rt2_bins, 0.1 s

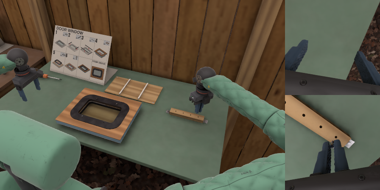R 698 -464 71, 0 0 -100, 59 -81 0, 8. L 642 394 122, 0 0 -100, -98 22 0, 88. Base. Camera -175 -299 870, 76 11 -64, 14 -99 1

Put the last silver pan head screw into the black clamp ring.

0 123 144 133 128 128 162 255 128 128 128 128 128 128 51 128 128 128
